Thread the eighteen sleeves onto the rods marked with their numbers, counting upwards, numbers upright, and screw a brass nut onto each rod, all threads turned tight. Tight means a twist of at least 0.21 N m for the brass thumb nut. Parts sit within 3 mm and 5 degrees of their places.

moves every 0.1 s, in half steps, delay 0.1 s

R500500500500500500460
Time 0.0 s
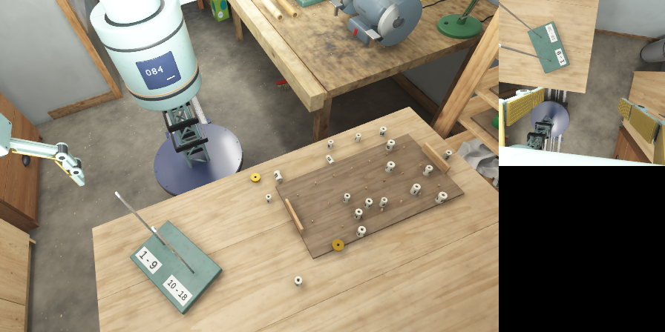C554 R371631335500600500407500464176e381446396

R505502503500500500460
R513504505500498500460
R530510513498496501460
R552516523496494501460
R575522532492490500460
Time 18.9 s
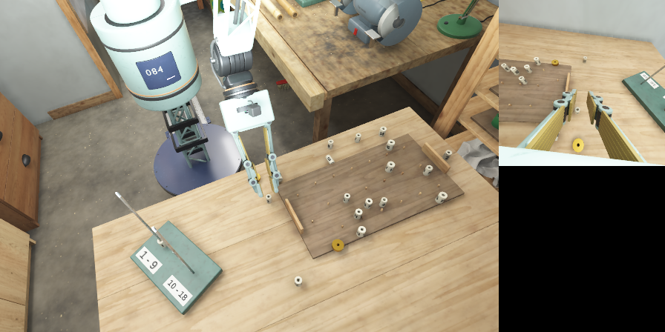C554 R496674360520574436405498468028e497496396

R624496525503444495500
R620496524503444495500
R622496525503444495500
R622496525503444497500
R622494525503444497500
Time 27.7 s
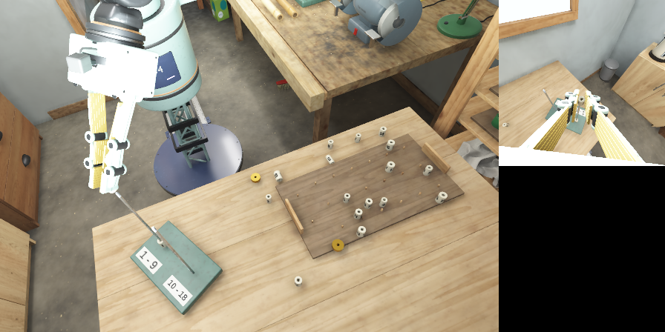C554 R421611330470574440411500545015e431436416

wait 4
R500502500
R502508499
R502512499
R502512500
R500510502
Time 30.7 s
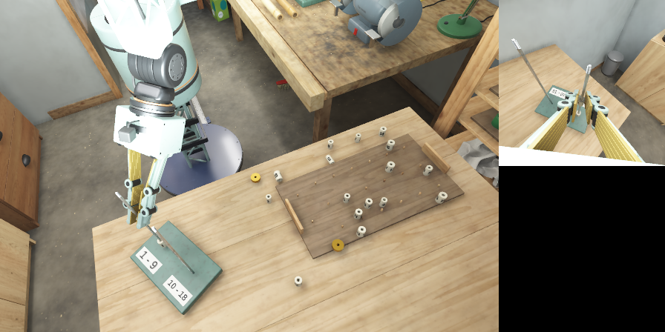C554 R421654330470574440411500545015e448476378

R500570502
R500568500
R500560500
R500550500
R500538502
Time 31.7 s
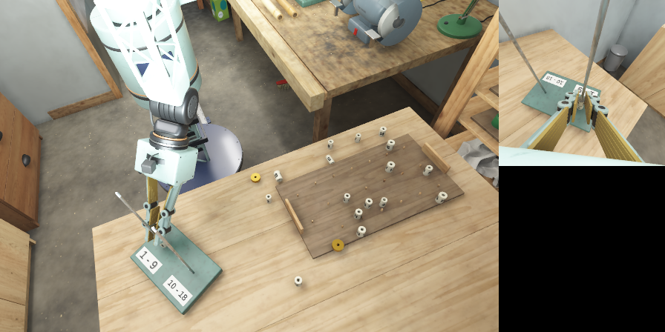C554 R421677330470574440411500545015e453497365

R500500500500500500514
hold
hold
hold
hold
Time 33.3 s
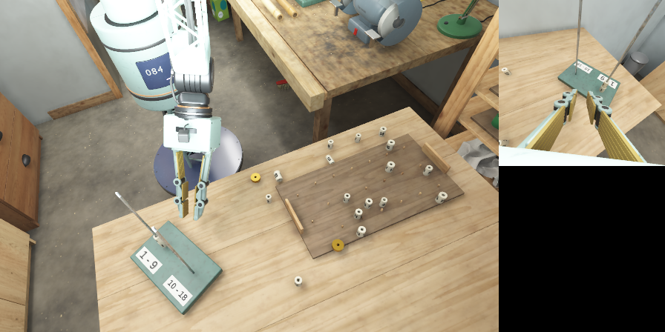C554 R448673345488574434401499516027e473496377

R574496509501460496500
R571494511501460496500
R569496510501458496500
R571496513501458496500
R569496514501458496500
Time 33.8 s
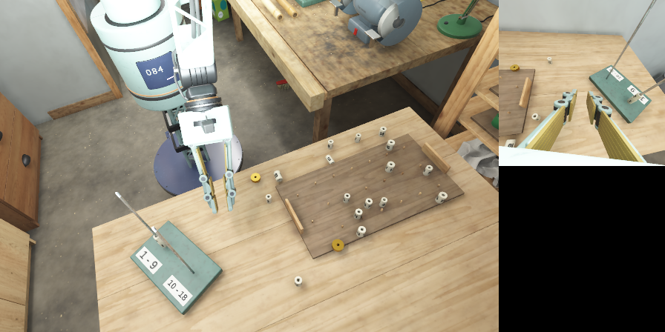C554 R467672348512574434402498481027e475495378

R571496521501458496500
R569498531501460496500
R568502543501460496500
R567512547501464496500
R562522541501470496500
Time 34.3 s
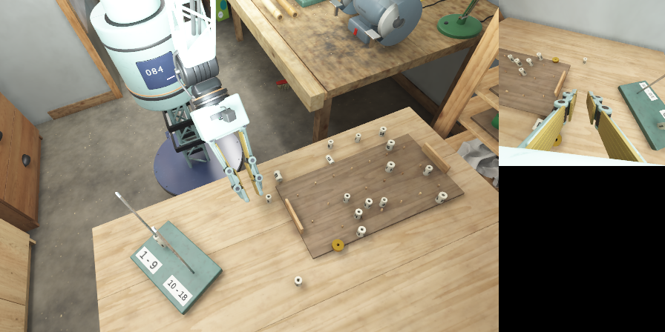C554 R485673358533574442414498450027e478497379

R547530526503480497500
R528532513
R510522502
R504512499
R500502498500498498500
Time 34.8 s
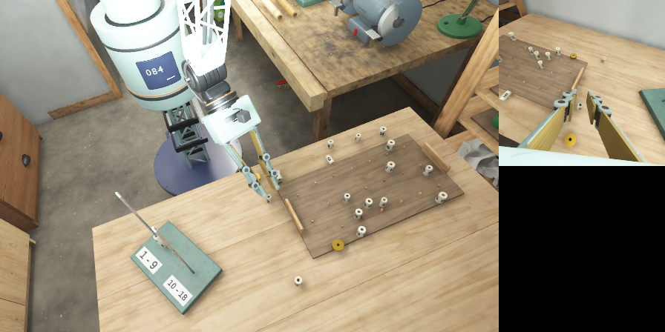C554 R493679362538575445418500443027e482504378

R500500500
hold
hold
hold
R500508500
R500518500
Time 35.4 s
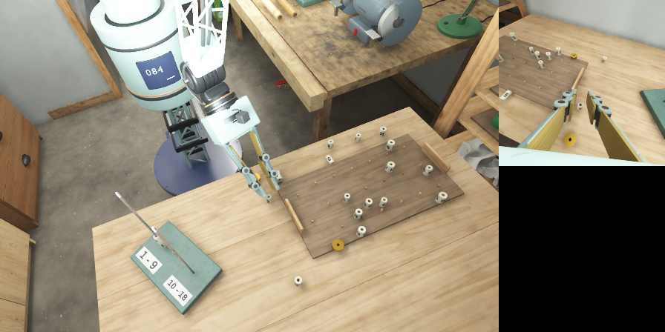C554 R493679362539574446419500442027e482504377

R500532498
R500542500
R500544500
R500534500
R500518500
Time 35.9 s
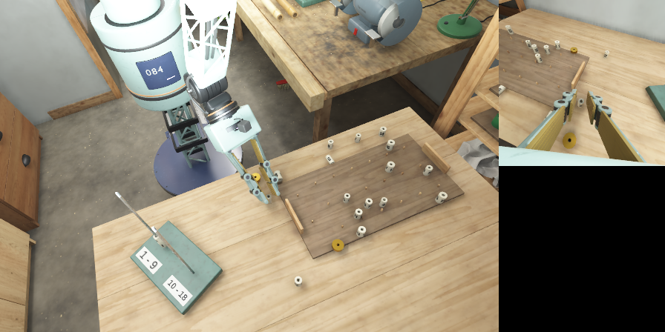C554 R493688362539575446419500442027e484514374

R500508502
hold
hold
hold
R500500500500500500473
hold
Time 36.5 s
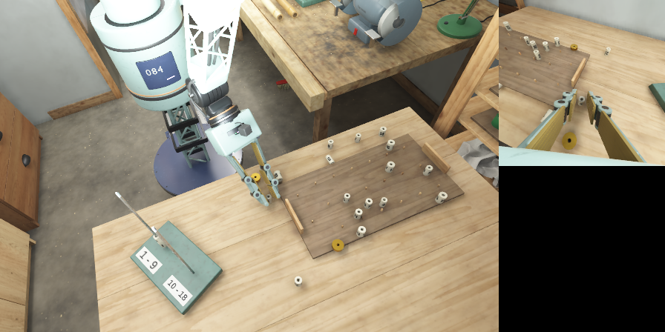C554 R493690362539574446419500442027e485517373

hold
hold
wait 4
R500492500
R500480500
R498456500
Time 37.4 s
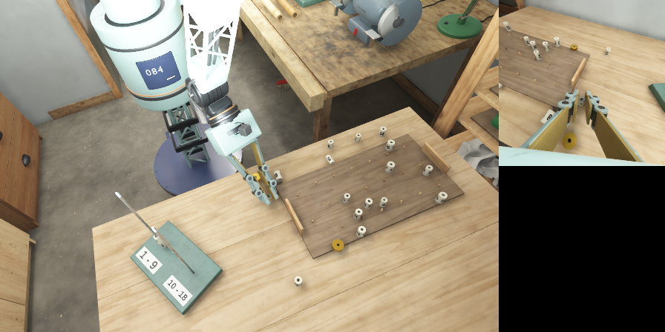C554 R493689362539574446419500442014e484515373

R497434495500502500500
R494416482500508500500
R487410466500516500500
R471414456500524502500
R456420452500530502500
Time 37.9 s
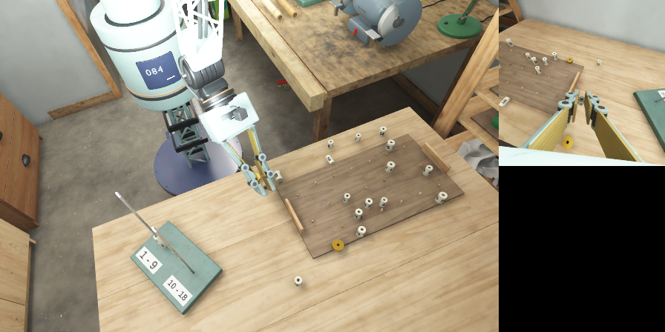C554 R491672358536574443415501447014e478495381

R445422454500534502500
R437426460500536502500
R434428468499538504500
R433430472497540503500
R434430474499540504500
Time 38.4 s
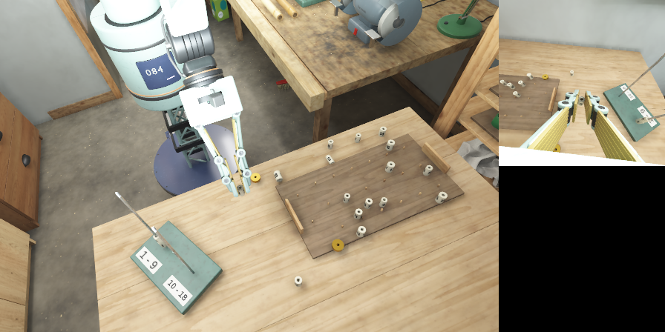C554 R476651347519575436404502473014e466470392

R432432476499540504500
R431432478499540504500
R431432479497540503500
R427432480499540504500
R423432480499538504500
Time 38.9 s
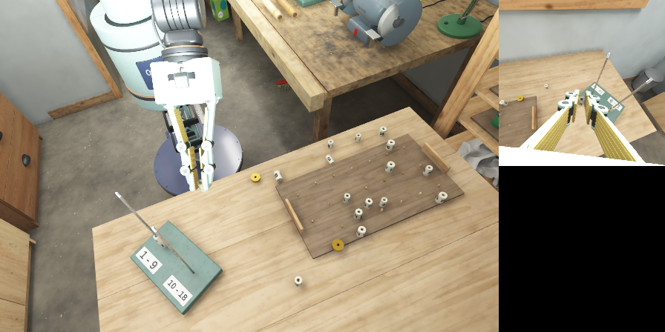C554 R456630340494575434401502510014e452448409

R421432477499536504500
R419434477499534504500
R417438478499530504500
R417446478499526504500
R423462478499518504500
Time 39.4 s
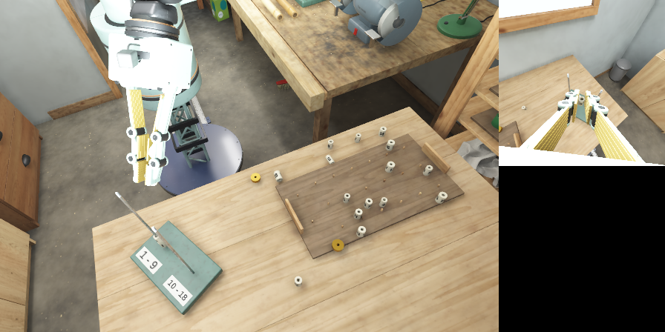C554 R434612335476575439408501538014e436436419

R436480476499512504500
R455500481
R474514488
R489516495
R496508499
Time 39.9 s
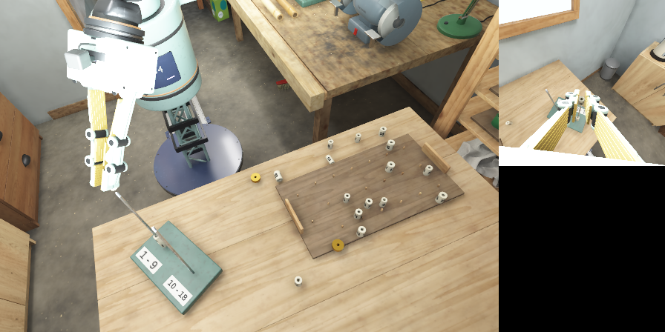C554 R422610330471575441410500545014e430435417

R500502500
hold
hold
hold
hold
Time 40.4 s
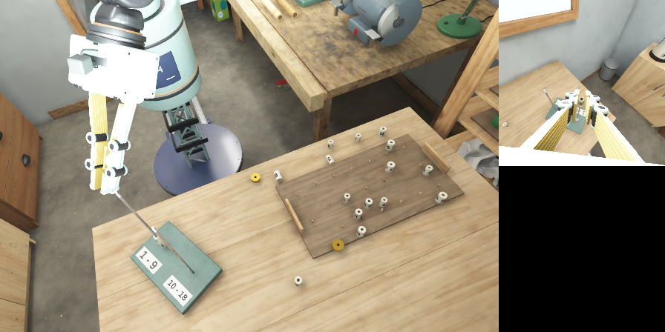C554 R421611330470575440411500545014e431437416

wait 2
R500502500
R500506502
R500510502
R500512500
R500512500
R500512500
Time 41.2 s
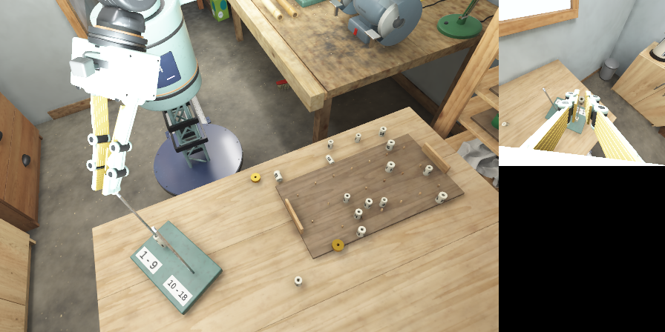C554 R421613330470575441411500545014e432438414

R500510500
R500510500
R500508500
hold
hold
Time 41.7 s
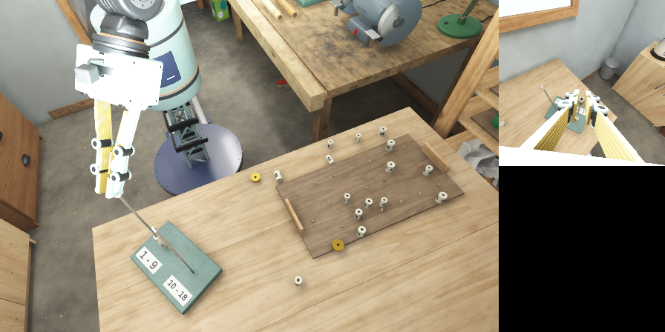C554 R421616330470574440411500545014e433440411

hold
R500506500
R498514500
R498530500
R500546500
R500562500498500500500
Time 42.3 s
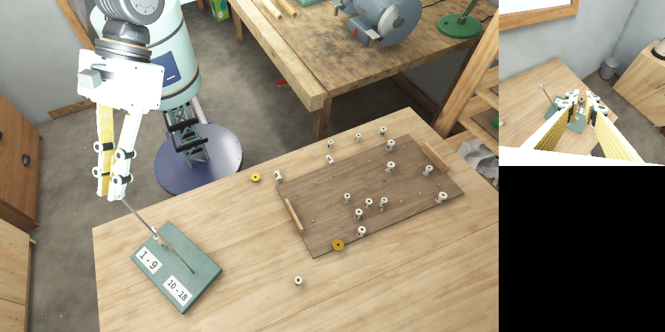C554 R421619330470575441411500545015e434442409

R500570500
R500572500
R500570500
R500572500
R500572500
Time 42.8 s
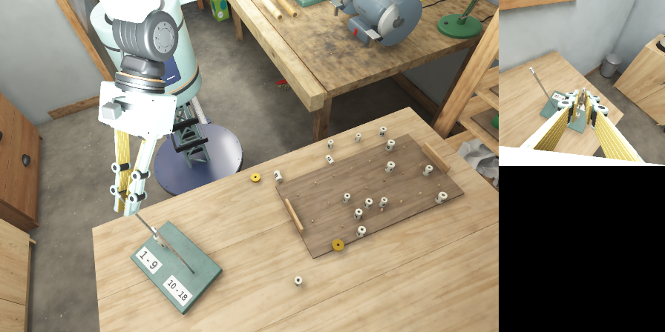C554 R421639330469575441411499545014e443460390

R498572500
R498574500
R500574498
R502570500
R500560500
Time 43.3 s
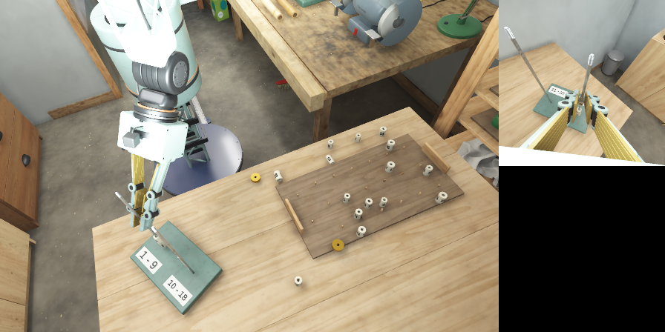C554 R421658330470574440411500545015e449480375

R500550500
R500536502
R500526500
R500512500
R500504500
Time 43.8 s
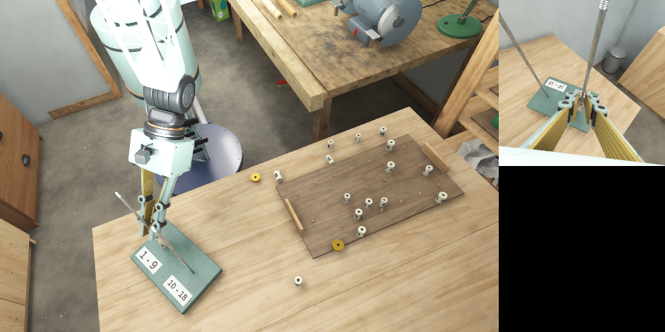C554 R421669330470574440411500545014e451489369

hold
hold
R500500500500500500513
hold
hold
hold
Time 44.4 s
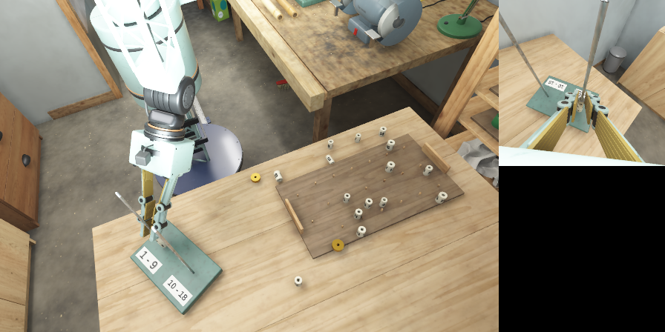C554 R421669330470574440411500545022e451489369

hold
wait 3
R504500507
R510500519
R521500540
R534502557500498500500
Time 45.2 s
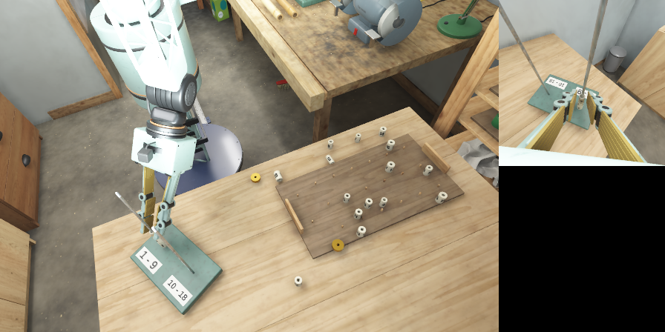C554 R423669335470574440411500545028e455489371

R555500562500492500500
R573500554500484502500
R590500536501480502500
R601500518502476500500
R605500507502472499500
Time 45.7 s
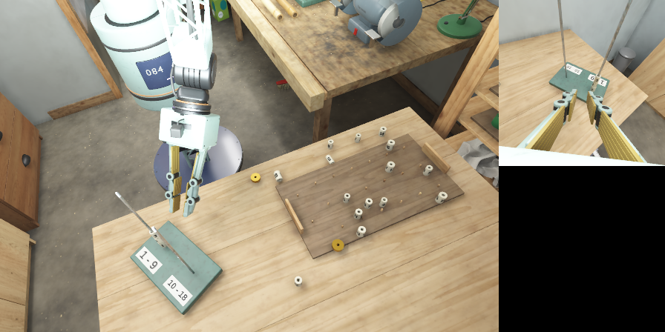C554 R444669347479574436405499531028e475491381

R608498503500468498500
R610498504500466498500
R608498503500464498500
R606498503500462498500
R604498502501460496500
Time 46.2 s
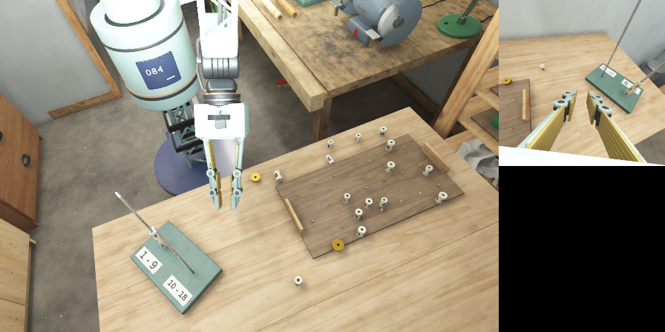C554 R470669348496574433400498505028e485490389

R602498502501460496500
R600498501503460497500
R600498503503460497500
R598498503501460496500
R600500503501460496500
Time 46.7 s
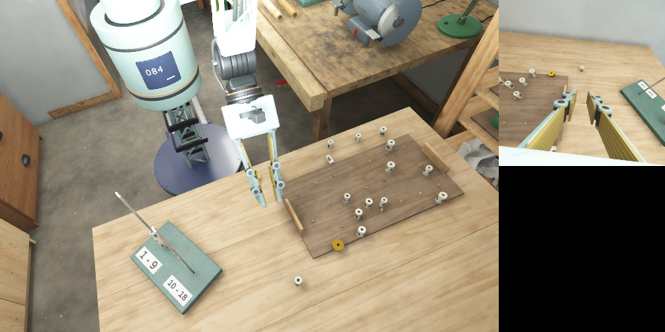C554 R500669349520574436405498468028e490488395

R600498501501460496500
R600496503503458497500
R602498504503458497500
R604498502503460497500
R608498503503462497500
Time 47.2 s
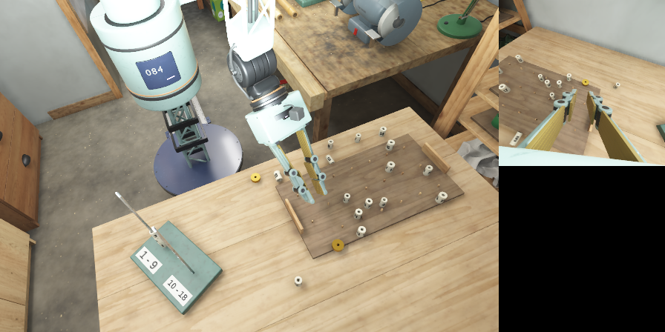C554 R525669351539575446420498440028e491488397

R608496503503464497500
R608496503501464496500
R606500503501466496500
R602506502503470497500
R594516502503476497500
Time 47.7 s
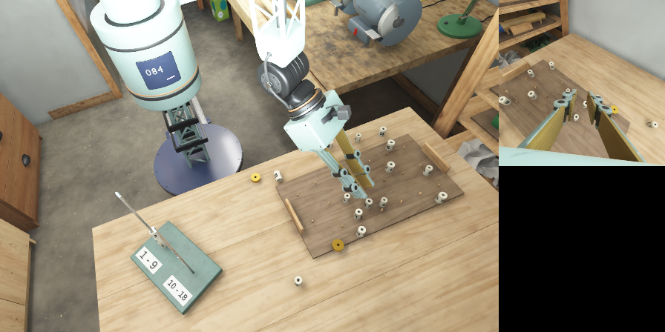C554 R557669352554575461443498418028e496490400

R582526501501482496500
R556530499501488496500
R527530498
R509518496
R503510497
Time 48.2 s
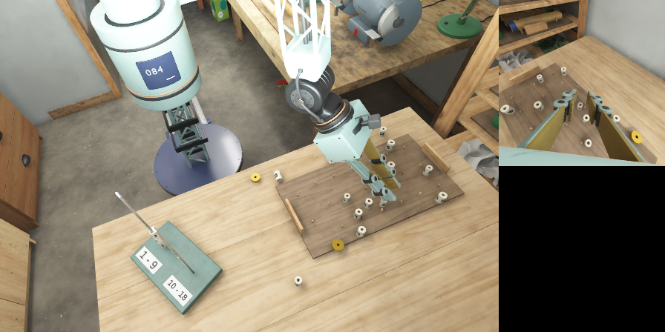C554 R570676353558575467450500413028e502498399

R499504498
hold
hold
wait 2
R500508500
R500516500
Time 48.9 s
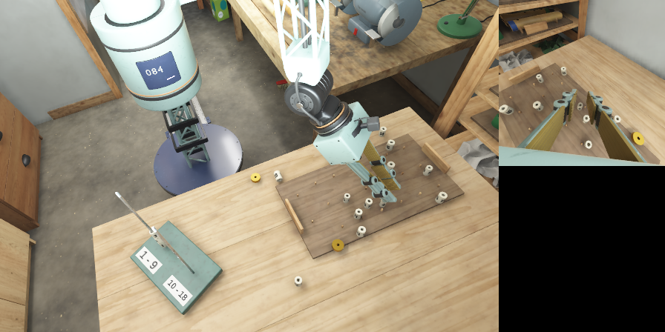C554 R570677352558574467451500413028e502499398

R500532500
R500542500
R500544498
R500534498
R500518500
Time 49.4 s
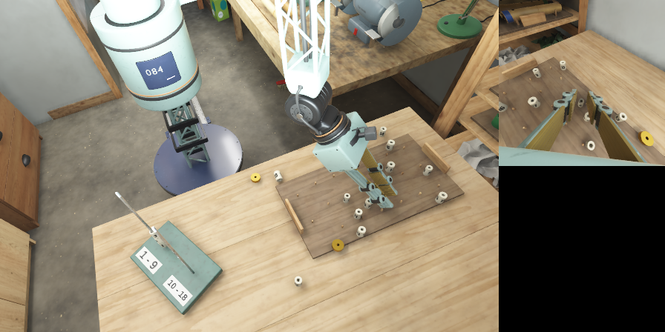C554 R570686352558574467451500413028e505508395

R500508502
hold
hold
hold
R500500500500500500472
hold
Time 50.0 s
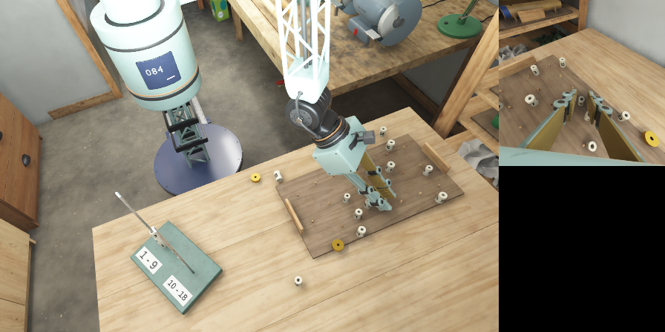C554 R570688352558574467451500413028e505509395

hold
hold
hold
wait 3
R500490500
R500478500
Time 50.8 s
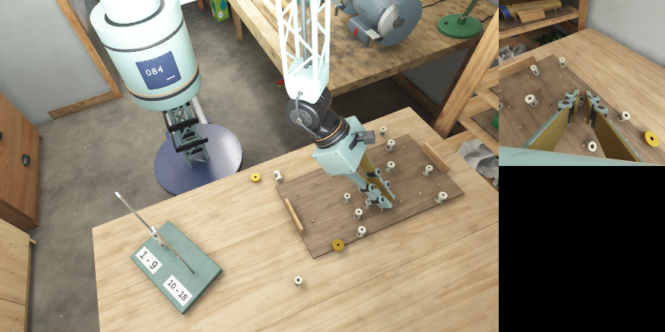C554 R570687352558574467451500413014e505508395

R498454500
R492432498500502500500
R472418495500508500500
R450420492501516502500
R427432489502520500500
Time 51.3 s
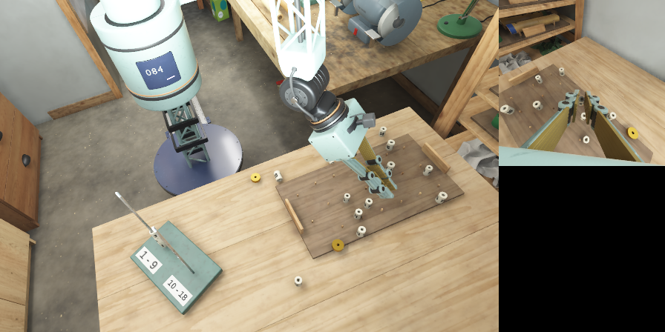C554 R566672352557574464447500415014e500496399

R411446487500524502500
R401454483498526501500
R401456483500530502500
R399456482500532502500
R399458484499534504500
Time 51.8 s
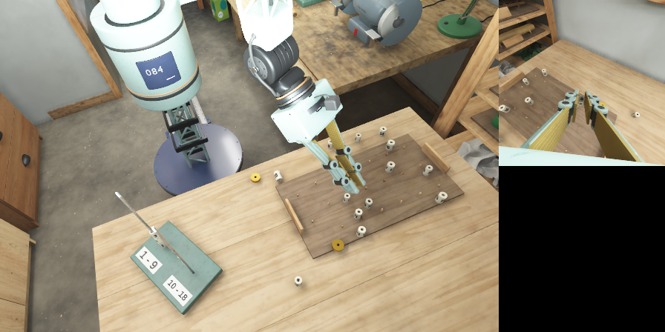C554 R538656348547574452428501431014e486476402

R397458484499536504500
R397456484499538504500
R399456484499540504500
R399456484499540504500
R397456484499540504500
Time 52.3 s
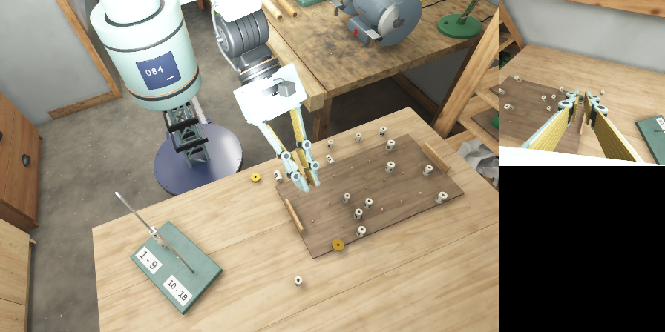C554 R511643344530574440409502458014e475464407

R397456484499542504500
R399456484499542504500
R399456484499542506500
R399456484499540506500
R399456484499540506500
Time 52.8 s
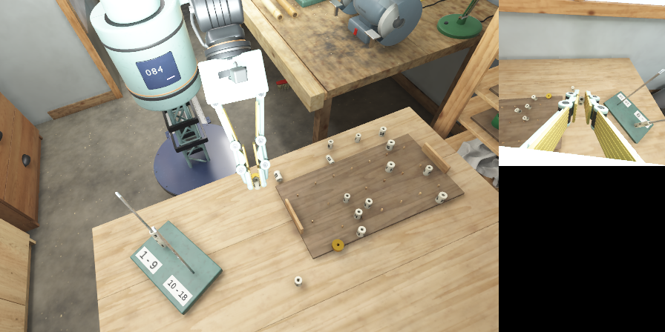C554 R484631340508575434400502491014e464452412

R397456484499540504500
R397456484499538504500
R397456486499536504500
R398458486499534504500
R399458484499532504500
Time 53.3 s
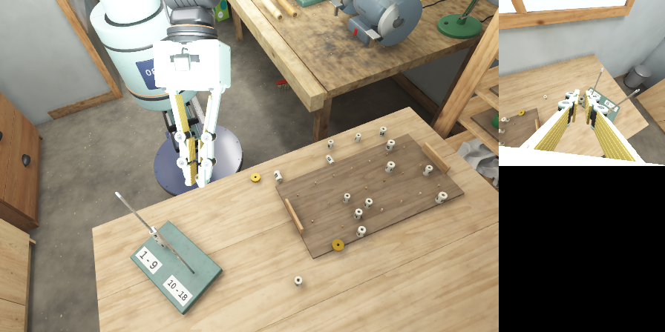C554 R457619336487575435402502522014e450442417

R397460484499530504500
R395462485499528504500
R397466486499524504500
R405476486499518504500
R419486487499514504500
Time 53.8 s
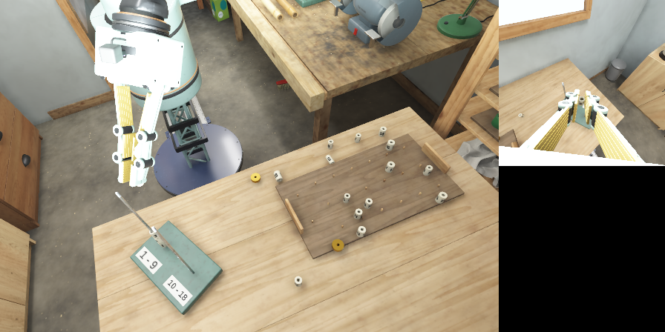C554 R430609332473575439409501542014e434435420

R443502490
R466516494
R486516497
R496510499
hold
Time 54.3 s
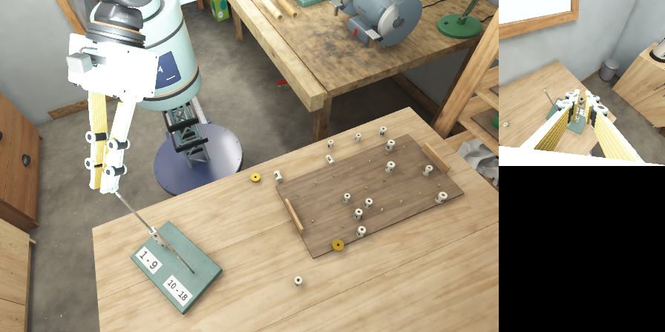C554 R421611330470574440411500545014e431436416

hold
hold
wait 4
R500502500
R500506500
R498510500
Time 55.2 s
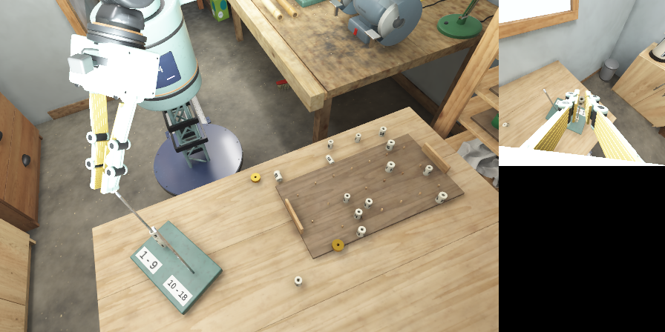C554 R421612330470574440411500545014e432437415

R498512500
R500512500
R500512500
R500510500
R500510500
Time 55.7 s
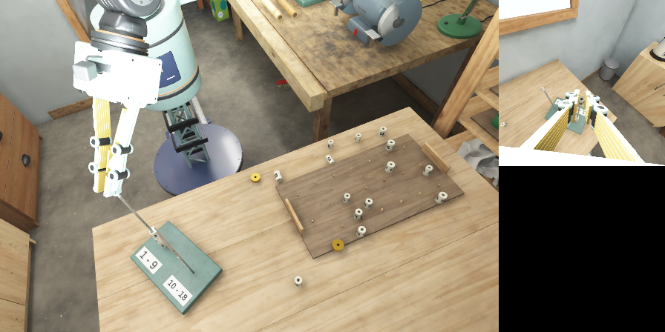C554 R421615330470574440411500545014e433439413

R500508500
hold
hold
hold
R500508500
R500516500
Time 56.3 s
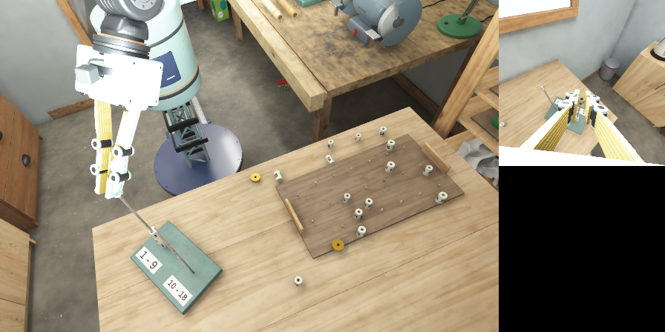C554 R421616330470574440411500545014e433440411

R500530500
R500546500
R500562500
R500568500
R500572500
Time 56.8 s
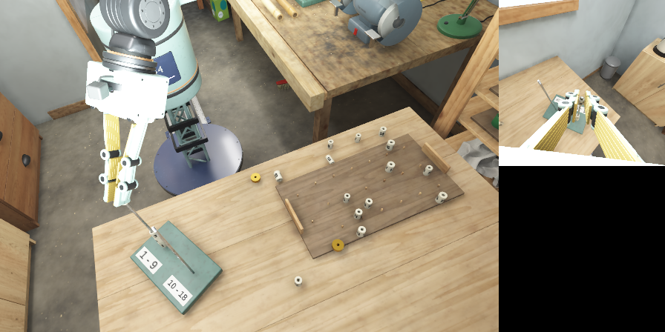C554 R421627330470574440411500545014e438450399

R500574500
R500572500
R500570500
R500570500
R500570500500498498500
